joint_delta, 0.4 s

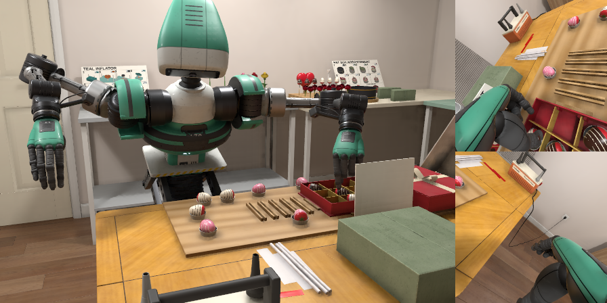R joints 68 127 -44 130 106 -47 15, 427 -415 135, 0 0 -100, 100 0 0, 96, tips 15 -12 123, 21 106 124, 4 106 125, -13 107 122, -28 104 102. L joints 102 73 -75 104 97 -62 -12, 583 276 81, 0 0 -100, -76 65 0, 19, tips 15 -23 124, 15 -70 126, 7 -44 68, -10 -41 61, -22 -41 55. Torso joints 101. Base. Camera 1442 -349 435, -91 33 -25, 34 94 -1

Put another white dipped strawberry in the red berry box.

R499499499500498501501500 L538463466733258447991501t500500500i500500500m500500505r500500504l500502504
